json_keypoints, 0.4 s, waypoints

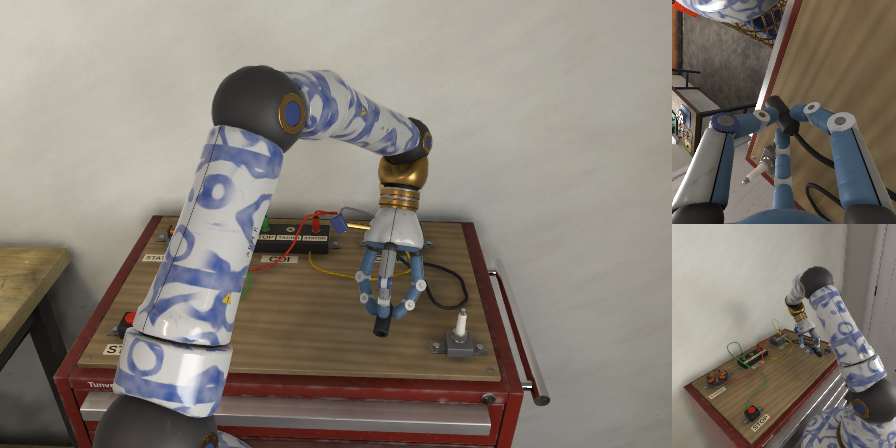R 375 -229 63, -57 11 -81, 80 -17 -58, 18, tips 0 -15 145, 16 7 146, -17 8 145. Base. Camera -283 -184 620, 85 4 -53, 4 -100 0
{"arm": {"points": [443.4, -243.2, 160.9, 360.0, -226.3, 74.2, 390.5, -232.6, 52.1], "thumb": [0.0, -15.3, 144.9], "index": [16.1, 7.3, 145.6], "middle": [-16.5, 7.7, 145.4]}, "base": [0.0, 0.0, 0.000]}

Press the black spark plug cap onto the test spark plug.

{"arm": {"points": [410.2, -245.6, 219.6, 362.3, -236.2, 109.3, 384.0, -241.4, 102.0], "thumb": [0.0, -8.0, 141.7], "index": [-0.9, 0.3, 137.6], "middle": [-1.4, 0.7, 137.2]}, "base": [-0.1, 0.0, 0.000]}
